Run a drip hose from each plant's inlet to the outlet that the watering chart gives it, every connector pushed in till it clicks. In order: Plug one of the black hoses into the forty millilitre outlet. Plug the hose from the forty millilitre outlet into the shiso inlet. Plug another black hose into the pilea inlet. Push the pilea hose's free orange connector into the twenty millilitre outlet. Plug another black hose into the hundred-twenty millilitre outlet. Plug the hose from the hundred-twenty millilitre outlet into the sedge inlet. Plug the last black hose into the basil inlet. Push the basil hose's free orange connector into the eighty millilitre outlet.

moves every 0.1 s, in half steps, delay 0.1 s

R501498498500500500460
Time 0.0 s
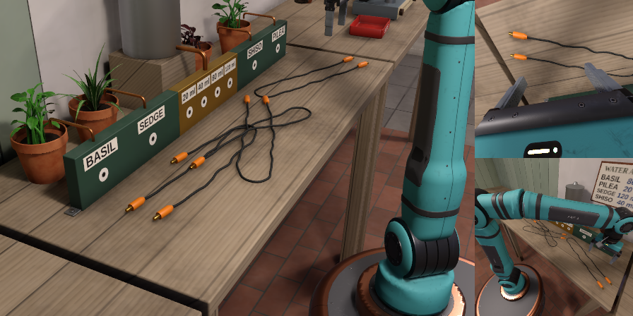C529 R570619662500600500456500410110

R496498492501502503460
R488500485502506505460
R464504464507516511460
R433510437512530519469
R405514410518542526500
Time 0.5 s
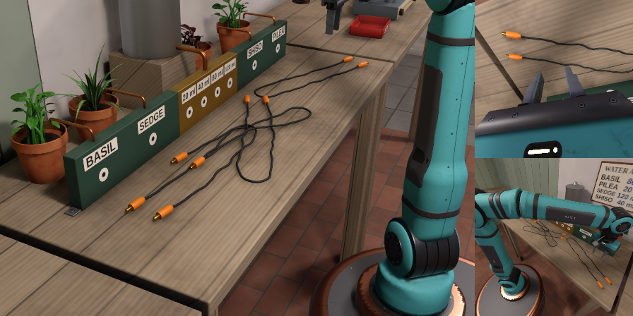C529 R566620658496600502450500413031

R392516395523550530500
R385518390529554532500
R383520389531556531500
R388518393531552526500
R397516403530546522500
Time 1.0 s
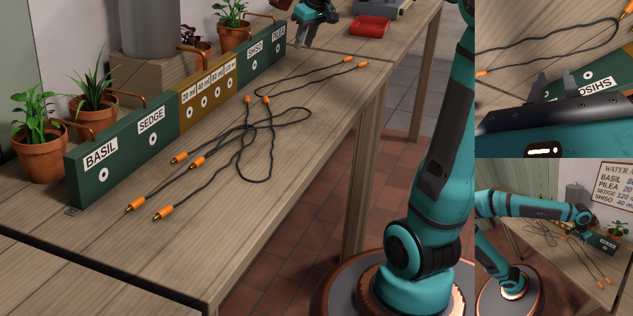C529 R541625636481594527420501440030

R407516411529542519500
R415514418528538517500
R418514421528536512500
R421512424526536510500
R423512425526536510500
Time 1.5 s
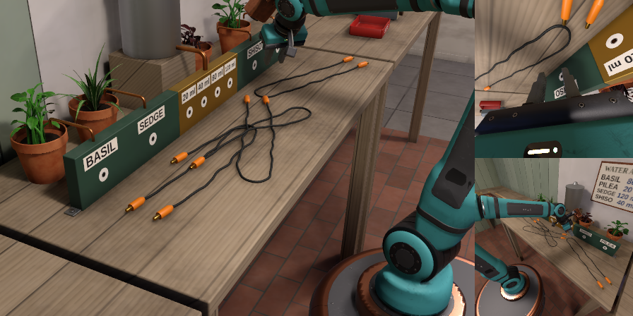C529 R521628617483583553405501468030

R424512428526536510500
R432512435523532506500
R448508451518524504500
R469504469510514502500
R488498485
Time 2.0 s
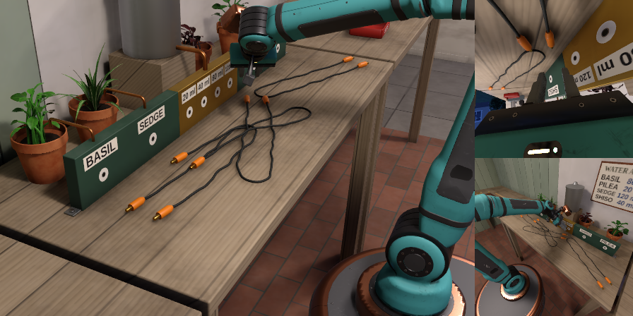C529 R506631602494571570400500492030

R498498495502502501500
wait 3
R503498499
hold
R504498499
R504498499
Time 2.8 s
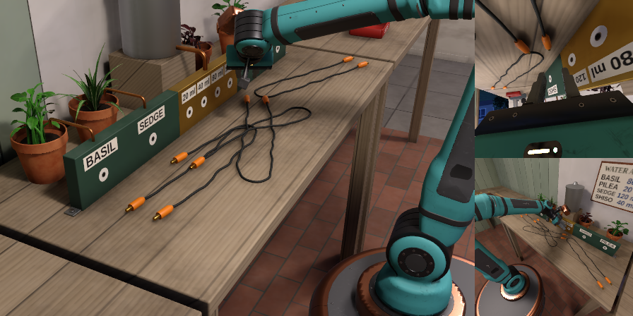C529 R505631601495570571400500493030

hold
hold
hold
R503508499498502499500
R502524501498504499500
R504556501498506499500
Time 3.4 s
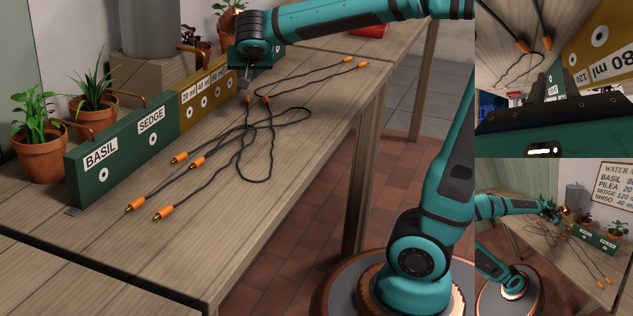C529 R505632601495570571400500494030

R503578503
R504578501500504500500
R503558499
R503534499
R503516499
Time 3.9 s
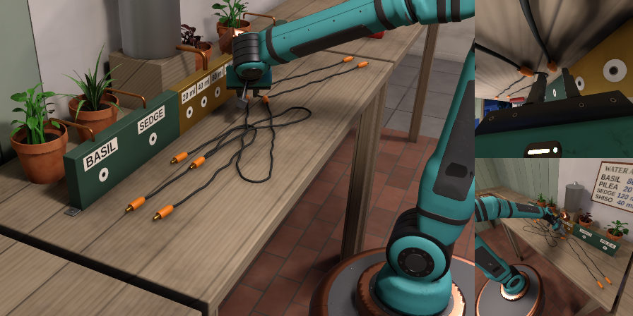C529 R506646602498571570400500497030

hold
hold
R501498498500500500469
hold
hold
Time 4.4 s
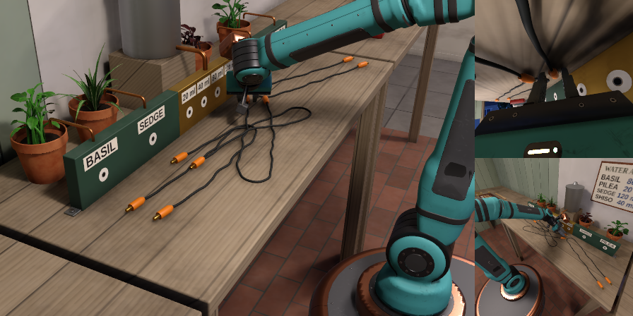C529 R506649602498571570400500497017

hold
hold
hold
R503486499
R501470498500498500500
R501440496500496500500
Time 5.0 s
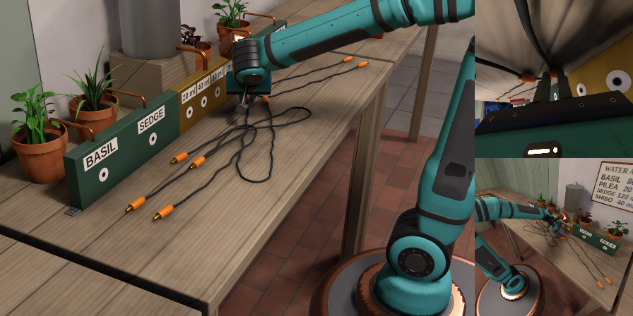C529 R506648602498571570400500497014

R498418493500492500500
R491416478500478500500
R482432462500462500500
R473458445501446503500
R468478435499436502500
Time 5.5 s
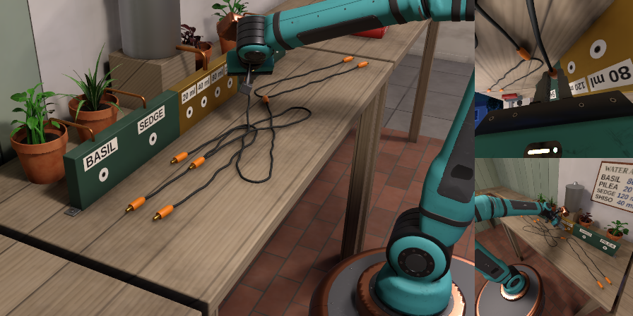C529 R504633598490571570401501485014

R467490428499430502500
R465492426499428502500
R466494424499426502500
R465494426499428502500
R470494430500432500500
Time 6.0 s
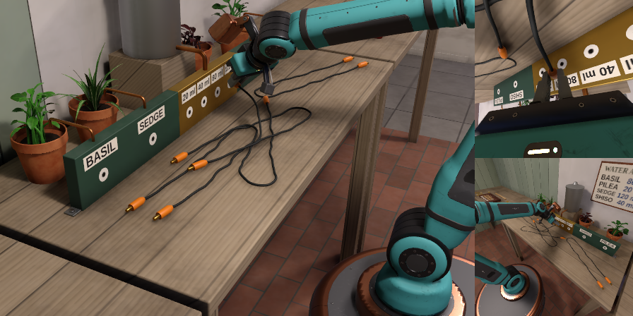C529 R496630583456571555422501437014

R473492439499440502500
R480494455499456502500
R489496472497474501500
R494500487498488499500
R499498496
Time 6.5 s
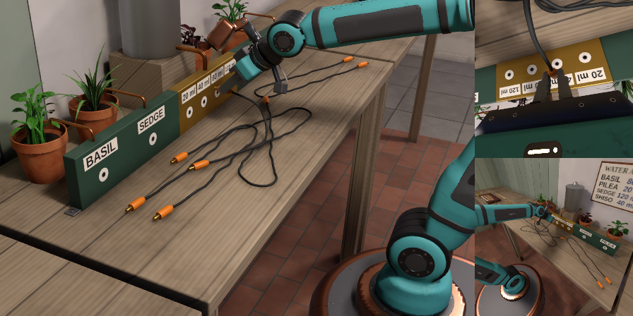C529 R491629571438571533453501412014

hold
R503498499
hold
hold
R500504500
R497514501501500503500
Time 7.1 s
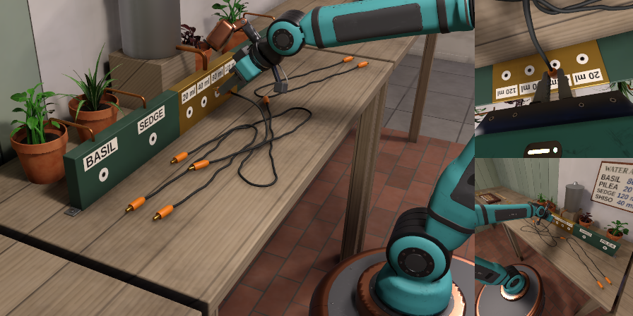C529 R490629570437571532455500411014

R490534505501500504500
R484548509502498505500
R481548510502498505500
R481532510
R482516508
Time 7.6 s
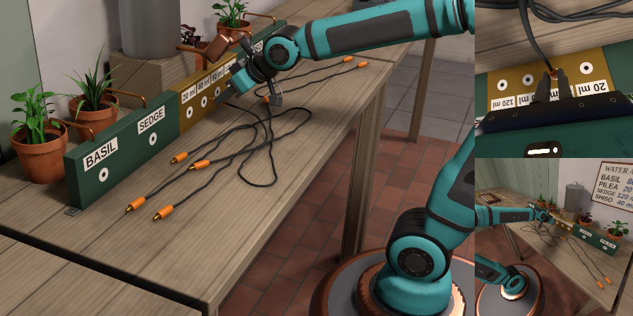C529 R487638572435569532456500410014

R481506510
R482500508
R487498506
hold
hold
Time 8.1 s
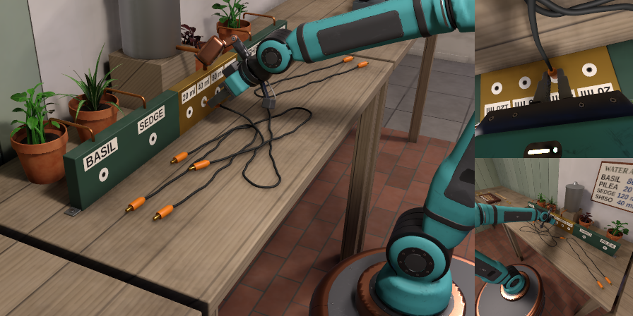C529 R484639574435569532456500410014

hold
R490498505501500503500
R485500507502500505500
R482500508
R483500506
R479500510
R477500511502500505500
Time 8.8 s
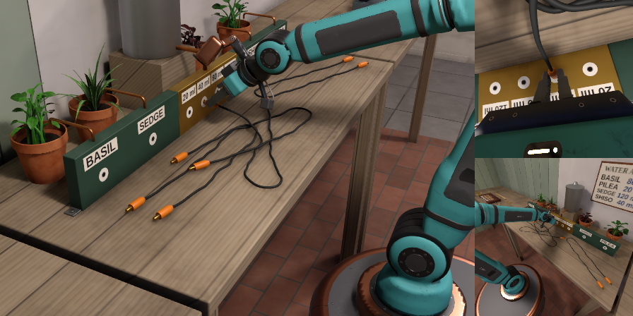C529 R483639574434568532456500410014

R477500511
R477500511
R482500508
hold
hold
R487500506501500503500
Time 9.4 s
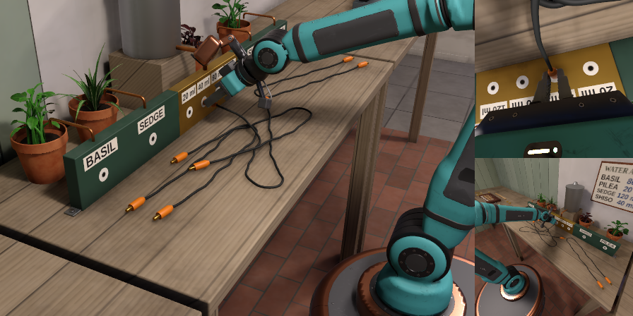C529 R481639575434568532456500410014

R492498504
R497498501501500503500
R503498497501500503500
R505498498
R505498498500500500500
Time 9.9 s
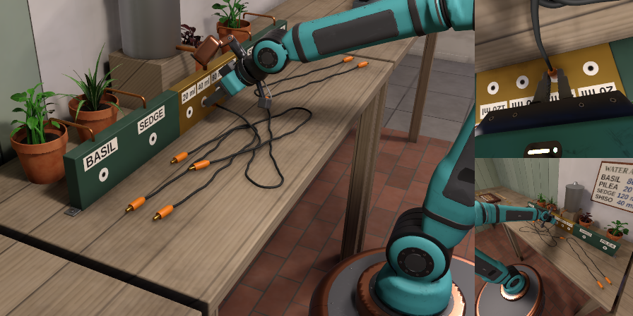C529 R481639575434568533456500410014

hold
hold
hold
R503498499500500500516
hold
R505492498
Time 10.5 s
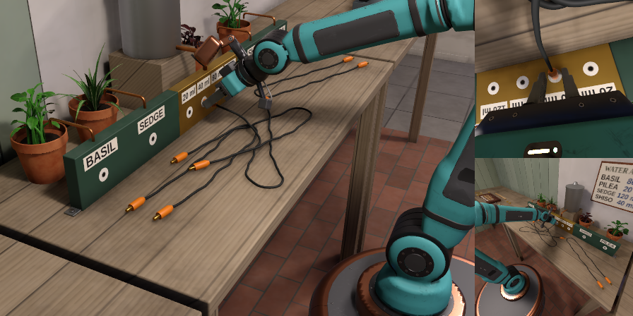C529 R482640575434568533456500410030

R510484495
R522468491500502500500
R538456490498506499500
R552456504499520497500
R562466523497534497500
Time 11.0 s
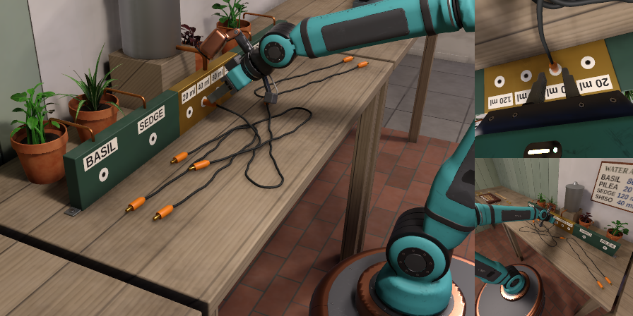C529 R486634574435568534454500411030

R566484545498550495500
R570496559496562494500
R571502568496568494500
R574504572496572494500
R575504570495572496500
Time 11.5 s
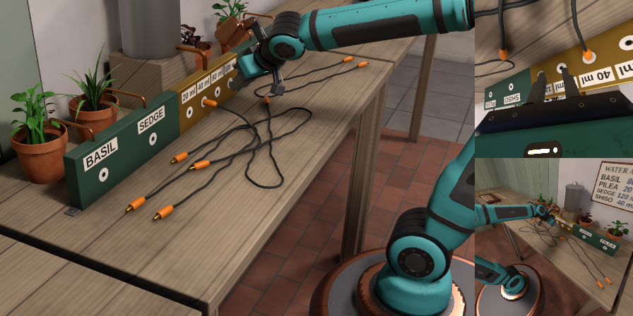C529 R501632585456572554422499438030

R575504570495570496500
R569504563495564496500
R560504556495558496500
R544502537497542497500
R528500523498526499500
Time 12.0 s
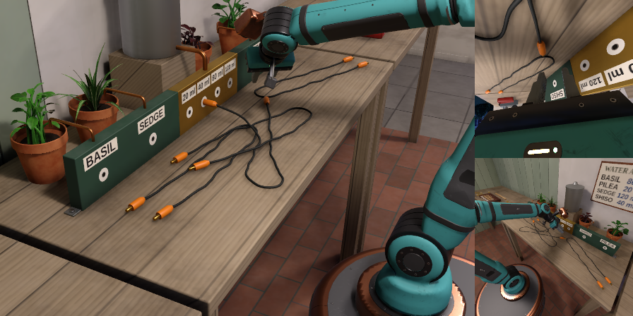C529 R516633599488575565401499483030

hold
hold
hold
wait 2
R503508497501502498500
R505522493501504498500
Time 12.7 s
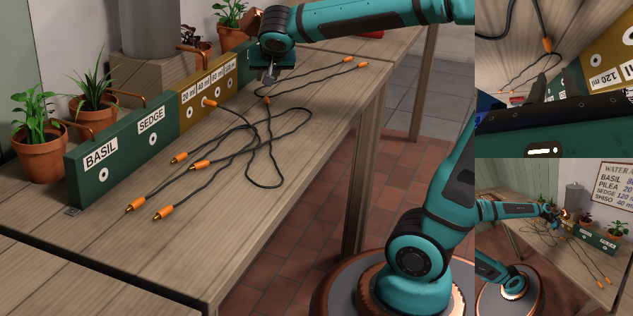C529 R518633601493576565400499490030

R505550491501506498500
R505568493502506501500
R502570494
R501554496
R501530496
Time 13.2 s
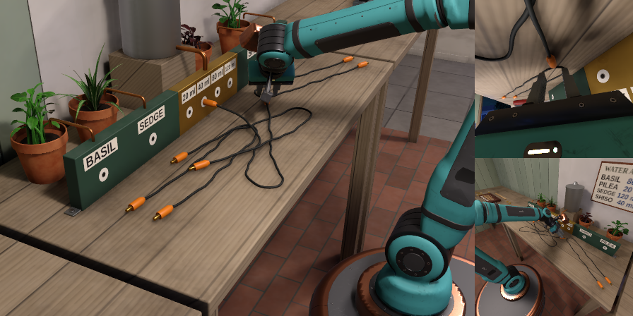C529 R519644600496575566400500494030

R503514499
hold
hold
hold
R501498498500500500470
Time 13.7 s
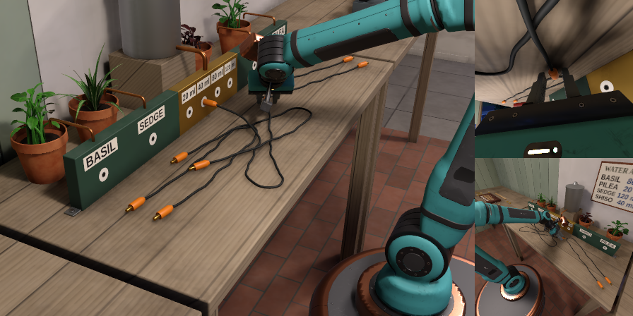C529 R519649600496575566400500494030

hold
hold
hold
hold
hold
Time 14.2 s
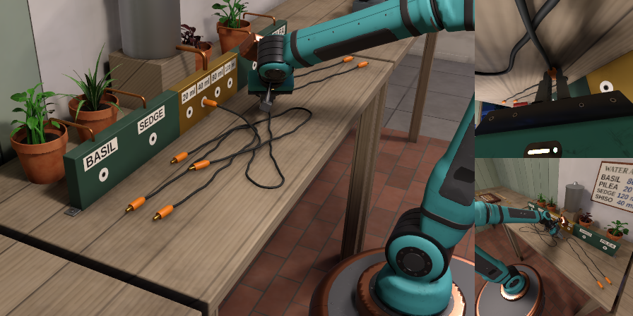C529 R519649600496575566400500494011

hold
hold
R502486501
R502472501
R501442503500498500500
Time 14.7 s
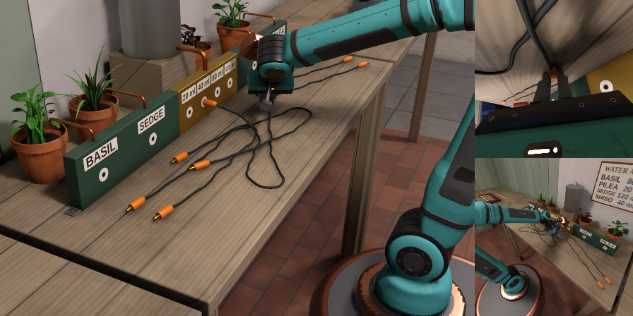C529 R519648600496575566400500494014

R502418507500492500500
R504416525502478501500
R508432543502464501500
R510460559504452501500
R510478565504448501500
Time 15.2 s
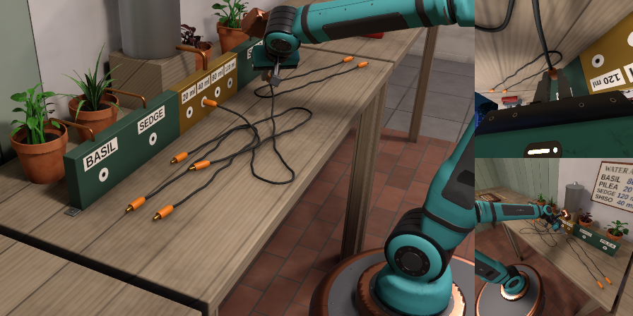C529 R519633605486575564402500479014

R509490563506448502500
R509492558504452501500
R509494552504458501500
R508494548503460503500
R509494546503460503500
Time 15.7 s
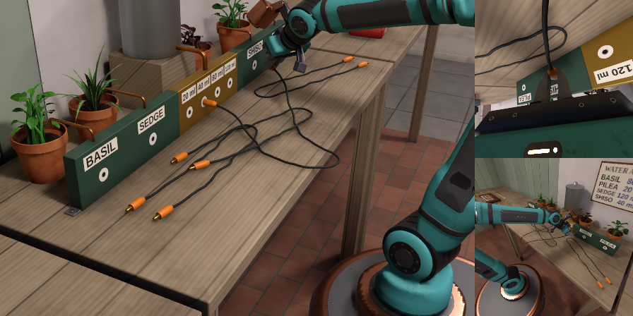C529 R521631618463574556417500445014

R509494546503460503500
R508494548502460501500
R508496550502460501500
R508494554502454501500
R508494554503454503500
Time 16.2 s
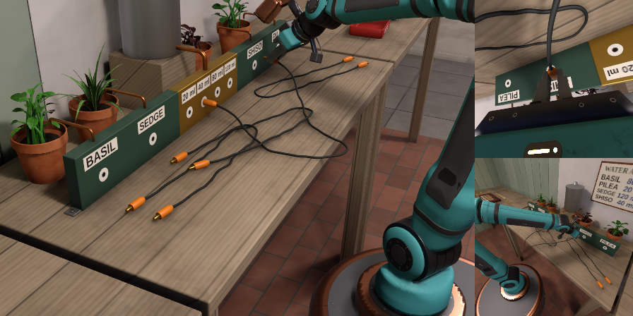C529 R522630629446572543438500422014

R506492541503464503500
R504494523501478503500
hold
R502496501
hold
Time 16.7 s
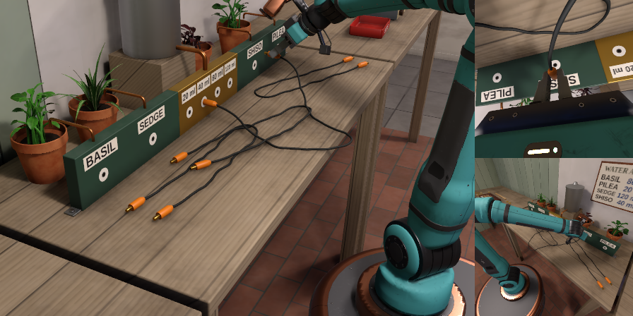C529 R523630637437571531455500410014

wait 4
R499498497
hold
hold
hold
R501504498
R496514499499500497500
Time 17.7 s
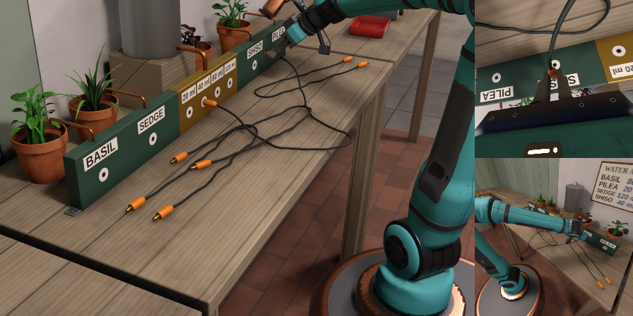C529 R523630637437571531455500410014

R490532505498500493500
R482546508497500490500
R479544510496500492500
R480532508496500494500
R483514506
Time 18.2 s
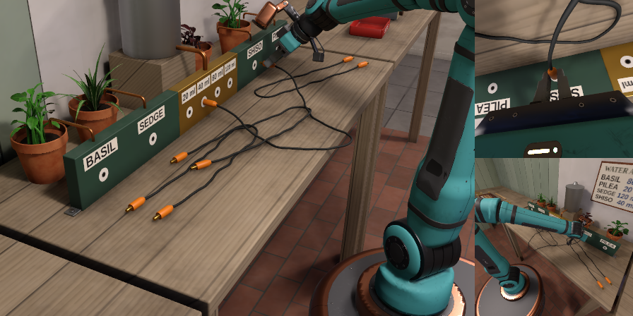C529 R520638638441575530455501410014

R482506508
R483498506
R485498505
hold
hold
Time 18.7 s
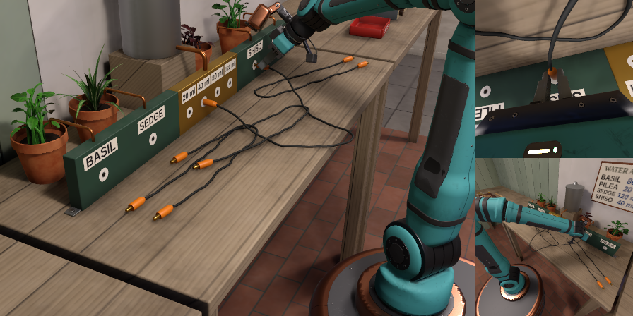C529 R516639640442576529455500410014

hold
R492498504501500503500
R487498506503500503500
R483498506
R483498506503500503500
R483498506
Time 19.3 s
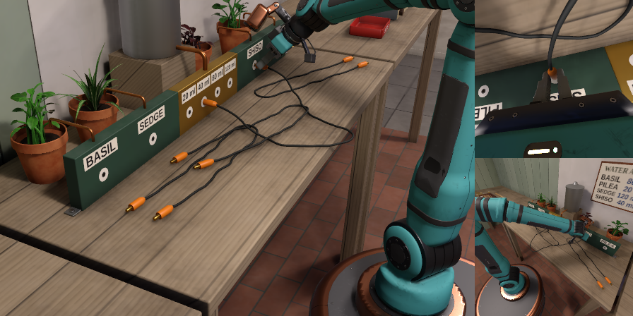C529 R515639640441576529455500410014

R479498510502500505500
R478498509
R477498511
hold
hold
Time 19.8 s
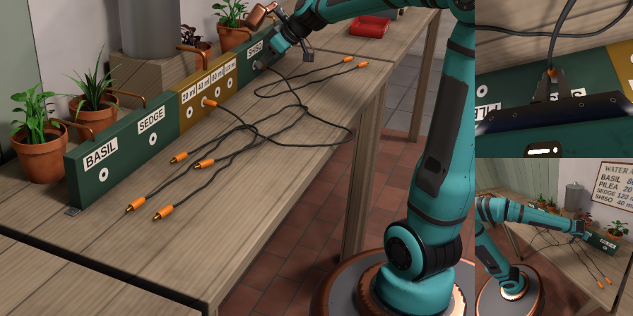C529 R514639641442576529455500411014

hold
R488498504
R490498503503500503500
R498498499501500503500
R503498497
R504498495
R504498495500498500500
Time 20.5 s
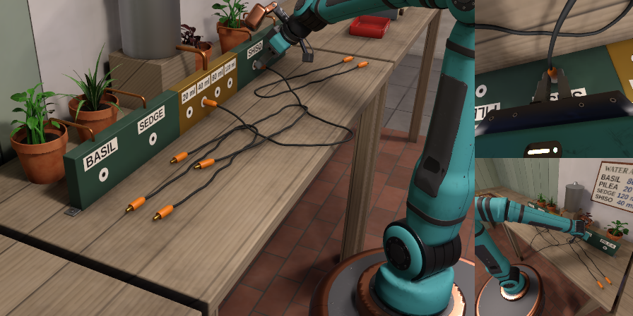C529 R514640641441575529455500411014

hold
hold
hold
R501498496501500498516
R501496496
R504488495
